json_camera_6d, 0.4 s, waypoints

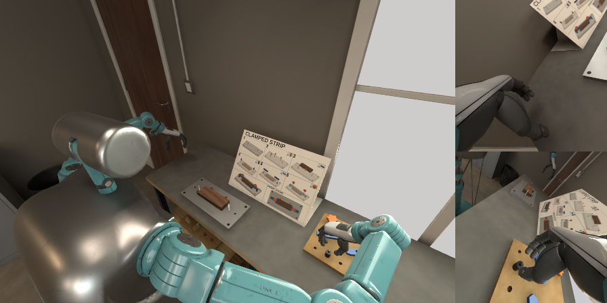R 352 326 698, 7 82 57, -54 -44 71, 30, tips 15 24 124, 24 69 126, 6 70 126. L -285 -22 1151, 7 82 56, -88 32 -35, 69, tips 15 -5 125, 24 -88 126, 7 -88 126. Base. Camera 760, -7 -82 -56
{"right": {"position": [0.352, 0.326, 0.698], "rotation": [-0.838, 0.359, -0.412, -0.542, -0.444, 0.714], "gripper": 0.030, "thumb": [0.015, 0.024, 0.124], "index": [0.024, 0.069, 0.126], "middle": [0.006, 0.070, 0.126]}, "left": {"position": [-0.285, -0.022, 1.151], "rotation": [0.468, 0.469, -0.749, -0.881, 0.316, -0.352], "gripper": 0.069, "thumb": [0.015, -0.005, 0.125], "index": [0.024, -0.088, 0.126], "middle": [0.007, -0.088, 0.126]}, "base": [0.000, 0.000, 0.000]}

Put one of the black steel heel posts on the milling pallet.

{"right": {"position": [0.354, 0.353, 0.717], "rotation": [-0.833, 0.363, -0.418, -0.549, -0.441, 0.710], "gripper": 0.030, "thumb": [0.015, 0.024, 0.124], "index": [0.024, 0.069, 0.125], "middle": [0.006, 0.070, 0.126]}, "left": {"position": [-0.284, -0.022, 1.150], "rotation": [0.468, 0.470, -0.748, -0.881, 0.316, -0.352], "gripper": 0.068, "thumb": [0.015, -0.005, 0.125], "index": [0.024, -0.089, 0.126], "middle": [0.007, -0.088, 0.126]}, "base": [0.000, 0.000, 0.000]}
